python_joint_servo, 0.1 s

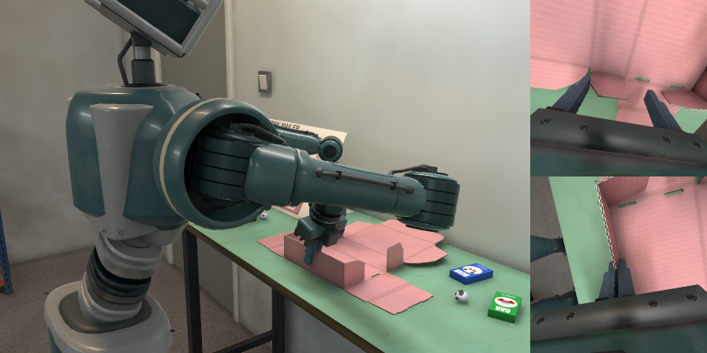R joints 76 26 -97 102 79 -59 -14, 408 15 36, 1 38 -92, 100 0 2, 2. L joints 83 20 -97 66 89 -80 -44, 558 120 54, -2 0 -100, -100 1 2, 85. Torso joints 380. Base. Camera -277 -779 504, 56 79 -25, 82 -58 -1
right.servo_j([1.323, 0.459, -1.685, 1.787, 1.381, -1.021, -0.242])
right.gripper.move(0.002)
left.servo_j([1.456, 0.356, -1.692, 1.153, 1.548, -1.395, -0.774])
left.gripper.move(0.085)
torso.move(0.380)
base.move(0.000, 0.000, 0.000)

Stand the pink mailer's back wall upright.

right.servo_j([1.302, 0.453, -1.697, 1.761, 1.377, -1.008, -0.256])
right.gripper.move(0.000)
left.servo_j([1.486, 0.365, -1.694, 1.174, 1.627, -1.469, -0.776])
